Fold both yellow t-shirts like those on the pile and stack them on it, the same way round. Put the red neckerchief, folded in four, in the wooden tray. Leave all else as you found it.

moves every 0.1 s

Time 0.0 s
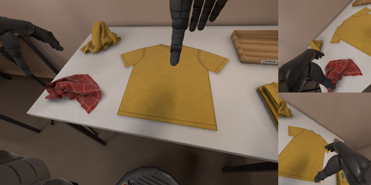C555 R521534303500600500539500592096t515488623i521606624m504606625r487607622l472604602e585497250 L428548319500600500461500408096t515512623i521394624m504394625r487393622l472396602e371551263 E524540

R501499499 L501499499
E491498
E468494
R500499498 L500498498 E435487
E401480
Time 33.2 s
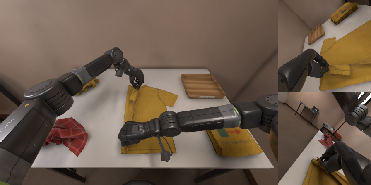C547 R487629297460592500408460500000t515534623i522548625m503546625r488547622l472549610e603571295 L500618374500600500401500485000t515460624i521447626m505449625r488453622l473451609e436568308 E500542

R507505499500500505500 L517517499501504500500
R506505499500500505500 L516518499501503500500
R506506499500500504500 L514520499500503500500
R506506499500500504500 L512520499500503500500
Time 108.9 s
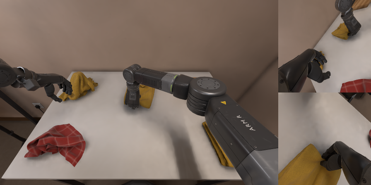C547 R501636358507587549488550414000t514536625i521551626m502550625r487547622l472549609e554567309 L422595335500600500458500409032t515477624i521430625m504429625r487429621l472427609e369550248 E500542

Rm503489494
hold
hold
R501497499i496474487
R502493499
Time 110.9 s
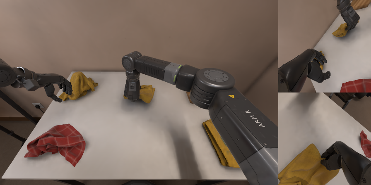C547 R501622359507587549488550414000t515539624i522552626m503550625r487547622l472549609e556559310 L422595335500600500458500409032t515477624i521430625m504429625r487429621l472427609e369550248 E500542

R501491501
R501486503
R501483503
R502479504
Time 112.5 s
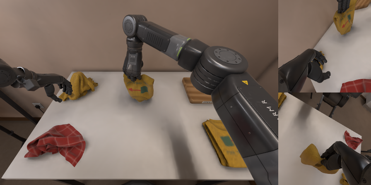C547 R503589362512590542475543414000t514539624i522552626m502550625r487547622l472549609e552543309 L422595335500600500458500409032t515477624i521430625m504429625r487429621l472427609e369550248 E500542

R504480495498505500500e497487499
R502484495498504500500
R503488497499503500500
hold
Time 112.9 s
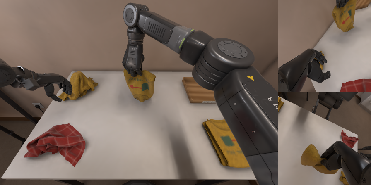C547 R504582360514591539470541414000t514539624i522552626m502551625r487547622l472549609e552539309 L422595335500600500458500409032t515477624i521430625m504429625r487429621l472427609e369550248 E500542

hold
hold
hold
hold
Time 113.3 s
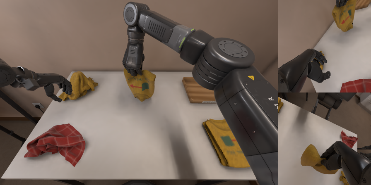C547 R504582360514591538469541414000t514539624i522552626m502551625r487547622l472549609e552539309 L422595335500600500458500409032t515477624i521430625m504429625r487429621l472427609e369550248 E500542

R501498498
hold
hold
R501499499
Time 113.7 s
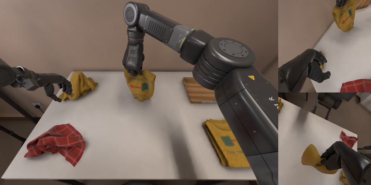C547 R504581360514591538469541414000t514539624i522552626m502551625r487547622l472549609e552539309 L422595335500600500458500409032t515477624i521430625m504429625r487429621l472427609e369550248 E500542

hold
hold
hold
R501499499500500501500
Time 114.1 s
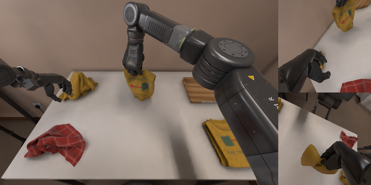C547 R504582360514591538469541414000t514539624i522552626m502551625r487547622l472549609e552539309 L422595335500600500458500409032t515477624i521430625m504429625r487429621l472427609e369550248 E500542

hold
hold
hold
hold
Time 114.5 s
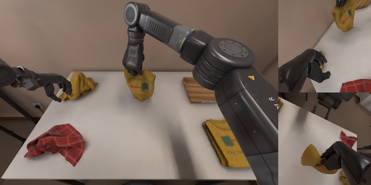C547 R504582360514591538469541414000t514539624i522552626m502551625r487547622l472549609e552539309 L422595335500600500458500409032t515477624i521430625m504429625r487429621l472427609e369550248 E500542

hold
hold
hold
hold
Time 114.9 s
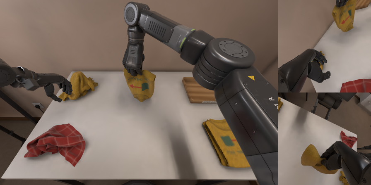C547 R504582360514591538469541414000t514539624i522552626m502551625r487547622l472549609e552539309 L422595335500600500458500409032t515477624i521430625m504429625r487429621l472427609e369550248 E500542

hold
hold
hold
hold
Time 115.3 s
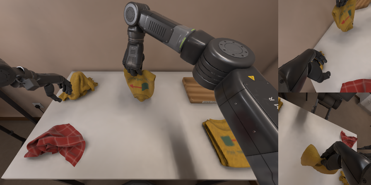C547 R504582360514591538469541414000t514539624i522552626m502551625r487547622l472549609e552539309 L422595335500600500458500409032t515477624i521430625m504429625r487429621l472427609e369550248 E500542

R502497498499502500500
R503495498499504500500e498495499
R504492499499507501500e499492499
R505490500498509502500e501492497
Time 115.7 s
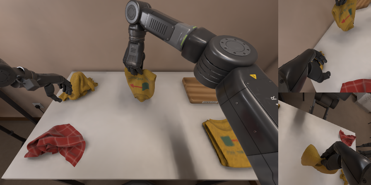C547 R505580360515592536463539416000t514540624i522552626m502551625r487547622l472549609e552538308 L422595335500600500458500409032t515477624i521430625m504429625r487429621l472427609e369550248 E500542

R506489499497512503500
R507488500497513502500
R508488500497513502500
R508488500497513503500
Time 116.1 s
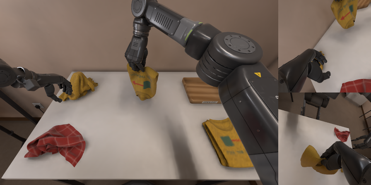C547 R508576360518594529447534422000t514540624i522552626m502551625r487547622l472549609e553536308 L422596335500600500458500409032t515477624i521430625m504429625r487429621l472427609e369550248 E500542

R508489499497514503500
R508490499497514502500
R508492499496514502500
R508493500497513503500
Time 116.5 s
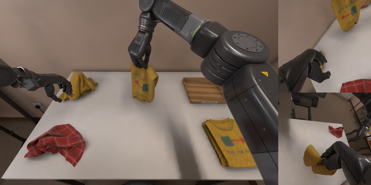C547 R510573360520596520432528432000t514540624i522552626m502551625r487547622l472549609e556535308 L422595335500600500458500409032t515477624i521430625m504429625r487429621l472427609e369550248 E500542

R508495500498513503500
R509496499498513503500
R509496499499513504500
R509496499499514505500
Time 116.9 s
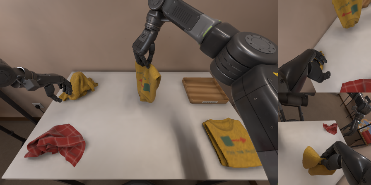C547 R513571360519597515421524444000t514540624i522552626m502551625r487547622l472549609e563536308 L422596335500600500458500409032t515477624i521430625m504429625r487429621l472427609e369550248 E500542

R509497499500514504500e523498498
R509497499500513504500
R510497499500513504500
R510498499499513505500
